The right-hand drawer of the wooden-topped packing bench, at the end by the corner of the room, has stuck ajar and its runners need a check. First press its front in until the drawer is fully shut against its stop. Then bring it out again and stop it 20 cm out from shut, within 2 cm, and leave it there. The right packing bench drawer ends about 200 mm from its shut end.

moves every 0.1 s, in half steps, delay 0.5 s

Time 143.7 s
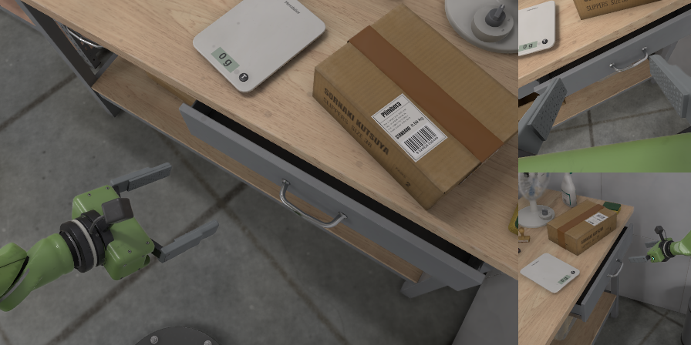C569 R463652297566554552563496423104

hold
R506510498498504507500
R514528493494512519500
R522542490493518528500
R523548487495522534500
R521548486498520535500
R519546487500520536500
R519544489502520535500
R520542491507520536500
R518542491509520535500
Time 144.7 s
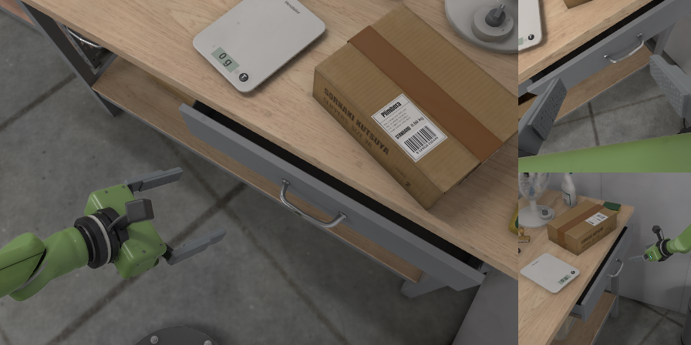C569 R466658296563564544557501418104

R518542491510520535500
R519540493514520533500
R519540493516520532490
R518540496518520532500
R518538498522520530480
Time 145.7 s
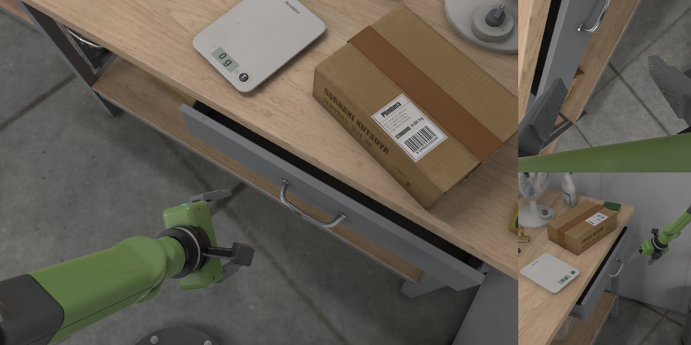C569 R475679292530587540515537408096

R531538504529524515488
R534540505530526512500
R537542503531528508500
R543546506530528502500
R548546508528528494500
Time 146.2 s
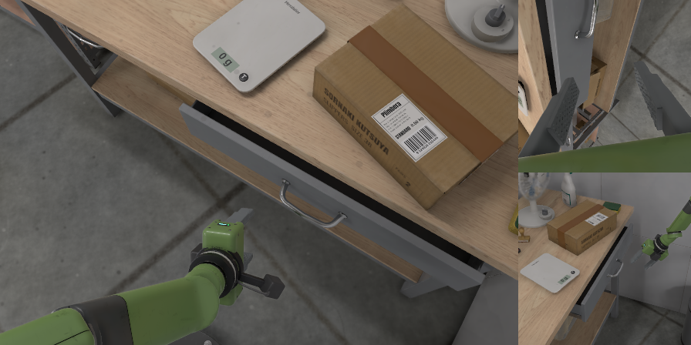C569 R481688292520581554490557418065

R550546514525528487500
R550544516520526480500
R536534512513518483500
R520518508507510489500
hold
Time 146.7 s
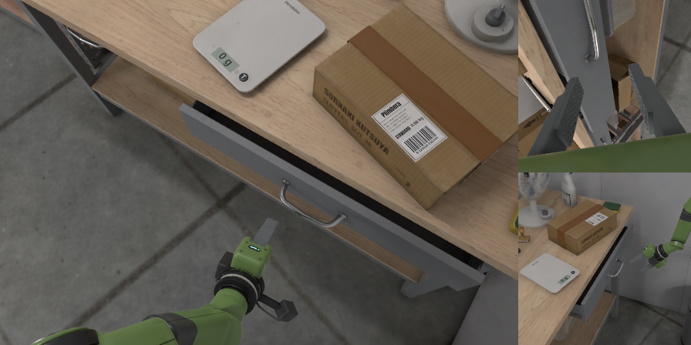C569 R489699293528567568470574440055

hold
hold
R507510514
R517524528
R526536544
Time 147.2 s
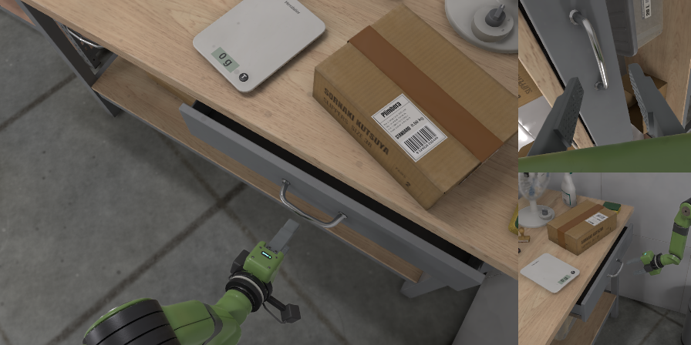C569 R498707296546554570470584455055

R531538550
R534536552
R530528549
R525518540502500499500
R520510533
R523504534
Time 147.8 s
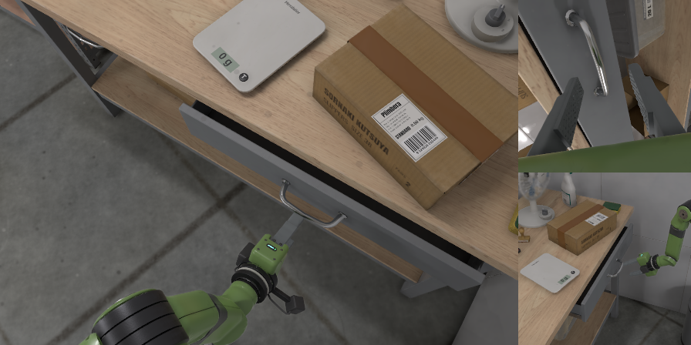C569 R501710301546554570470584455055

R528502543501500497500
R538500557503500497500
R542498563505500496500
R542496563
R535496555504500499500
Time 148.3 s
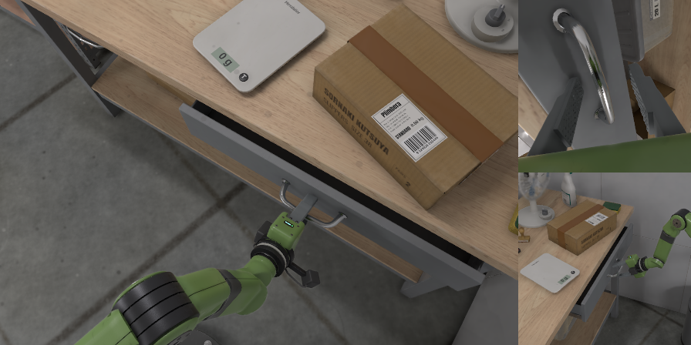C569 R508716312546553571471584455055

R528498541
R520500531
R517500524
R515502522
R515502522
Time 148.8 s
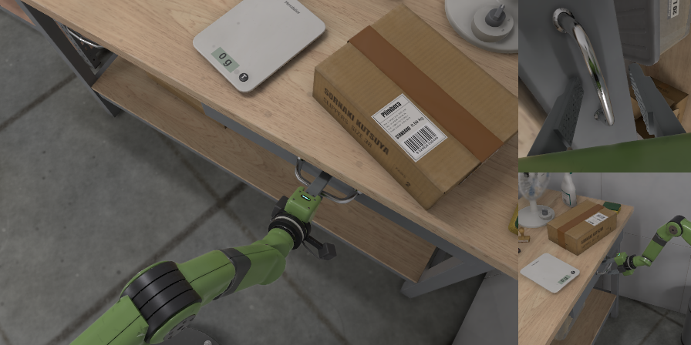C569 R516717325547551572472586457055

hold
hold
R506502511496500501470
R500502500497500503460
R500500500497500503460
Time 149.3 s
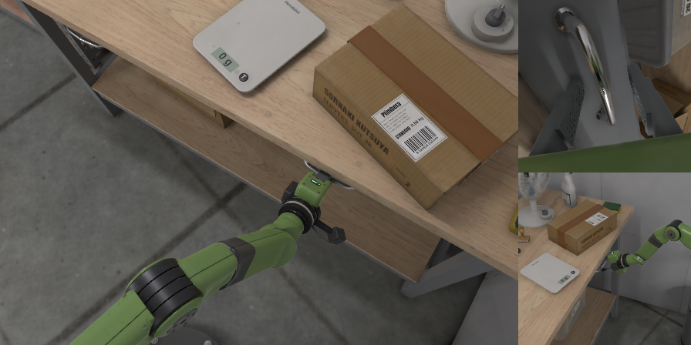C569 R520716331548549573473587459053

R500500500497498503460
R497502499496500501460
R499500498498500501469
hold
hold
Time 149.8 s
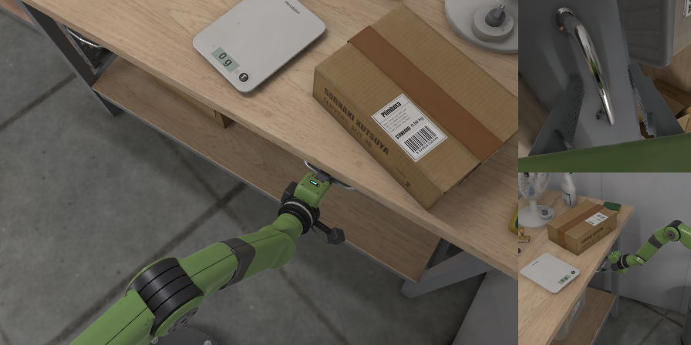C569 R520716331548548573473588460054

hold
R497500497
R491500488
R485500478
R473500461
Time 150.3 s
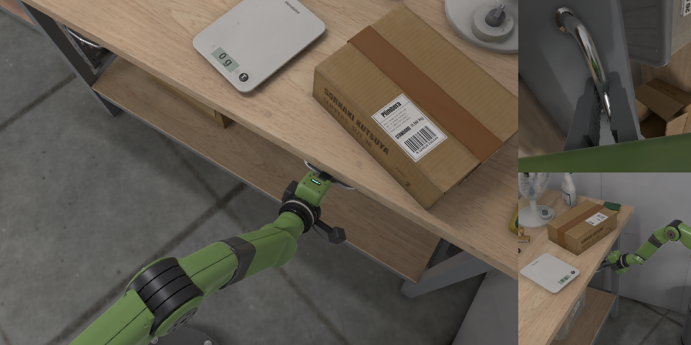C569 R520716331547550573472587458012

R464500447
R453502428496498499500
R447502417494498502500
R441504409492498503500
R441504409491500503500
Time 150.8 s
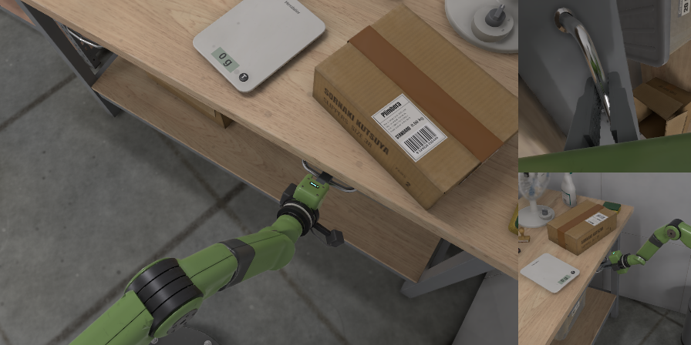C569 R519716329547550573472587459011

R441504409491500503500
R445504412492500501500
R450502422492500501500
R460502438
R474502456494498500500
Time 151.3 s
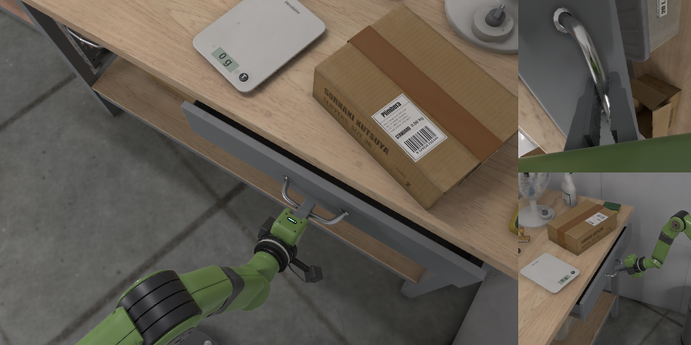C569 R507716311546551572471586458011

R483502470
R493502486
hold
hold
R502502499497500499523
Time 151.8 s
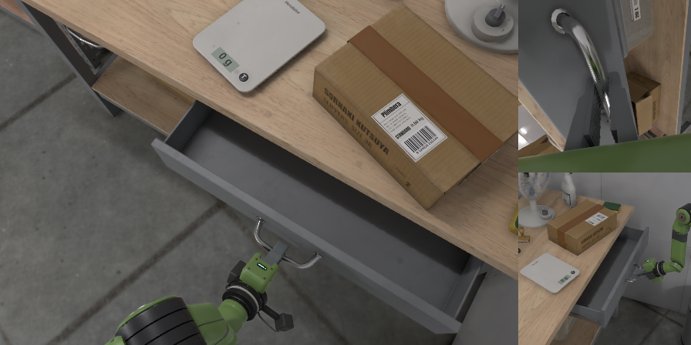C569 R494717291545556570468583454011

hold
hold
hold
R500500500
hold
R499498496498500501520
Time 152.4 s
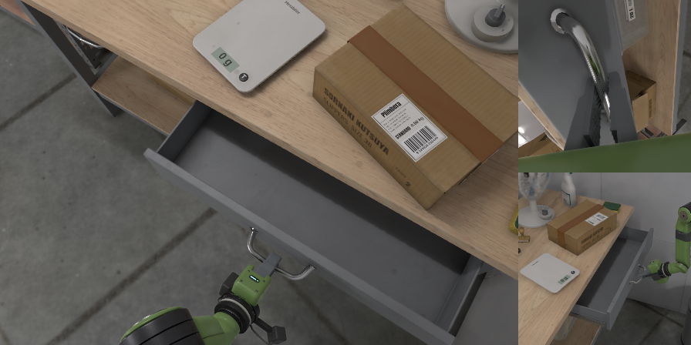C569 R492717288545556569468583453011

R491488486
R481476471500500500540
R471464455499500498532
R466456448499500498538
R468458452500500500500
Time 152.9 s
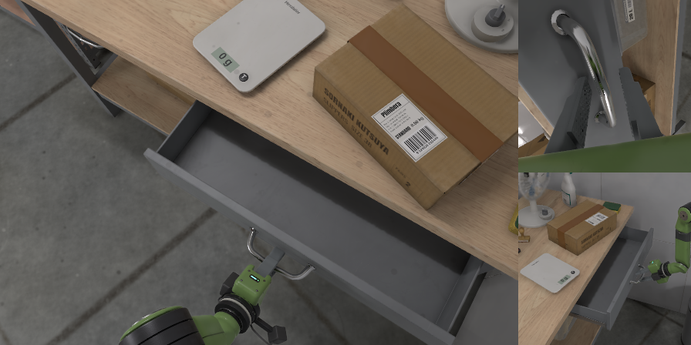C569 R492717288545557569468582453034

R476468462
R485482478
hold
hold
hold
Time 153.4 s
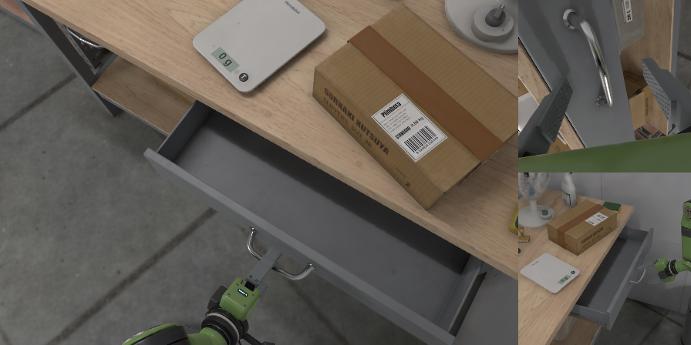C569 R487711280545558568469582452094

hold
hold
hold
hold
hold
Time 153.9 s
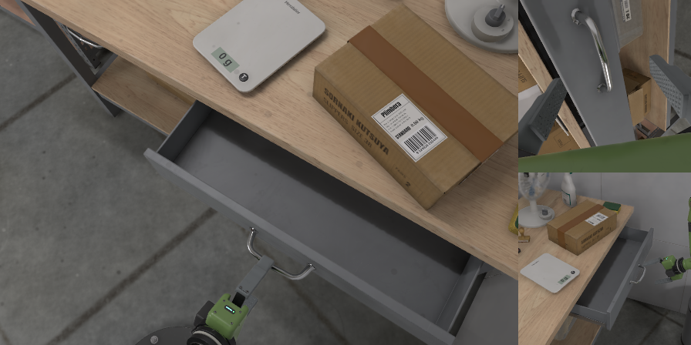C569 R484706275545557568469582452104

hold
hold
hold
hold
hold
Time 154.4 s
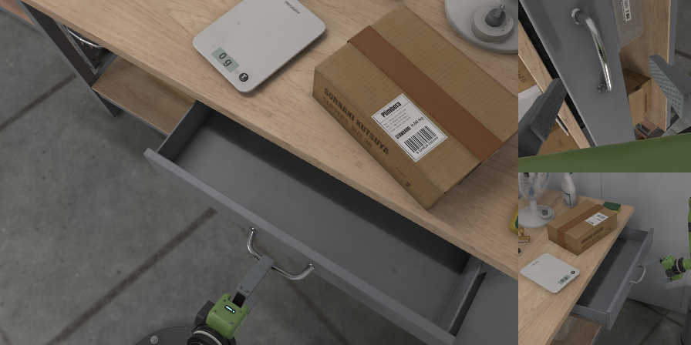C569 R484706275545557568468582452104

hold
hold
hold
hold
hold
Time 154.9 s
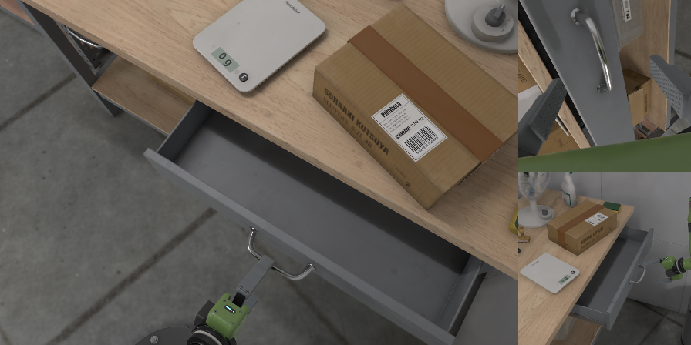C569 R484706275545557568468582452104

done
